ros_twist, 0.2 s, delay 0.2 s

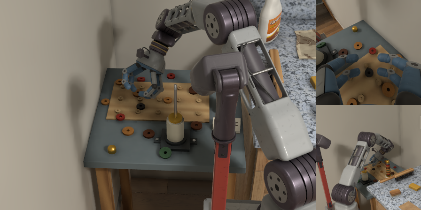R 750 442 68, -57 42 -71, 59 81 0, 39, tips 18 -28 131, 18 27 130, -18 27 130, -18 -27 130. Camera -563 249 1118, 77 7 -64, 8 -100 -2

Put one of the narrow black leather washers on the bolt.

twist: {linear: {x: 0.000, y: 0.000, z: 0.000}, angular: {x: 0.00, y: 0.00, z: 0.00}}
gripper: {position: 0.039}
thumb: {thumb_x: 0.000, thumb_y: 0.000, thumb_z: 0.000}
index: {index_x: 0.000, index_y: 0.000, index_z: 0.000}
middle: {middle_x: 0.000, middle_y: 0.000, middle_z: 0.000}
ring: {ring_x: 0.000, ring_y: 0.000, ring_z: 0.000}
